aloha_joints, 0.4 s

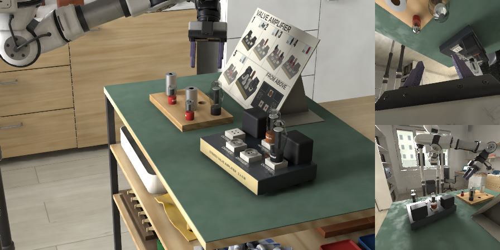R joints 13 111 -110 78 -72 110 -11, 747 122 200, -20 -53 -82, 94 -35 0, 67. Torso joints 639. Base. Camera 262 -1538 773, 23 89 -41, 97 -25 0
[0.225, 1.932, -1.919, 1.364, -1.249, 1.924, -0.199, 0.61, 0.639, 0.000, 0.000, 0.000]

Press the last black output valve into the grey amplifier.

[0.160, 1.932, -1.919, 1.564, -1.555, 1.734, -0.638, 0.61, 0.639, 0.000, 0.000, 0.000]
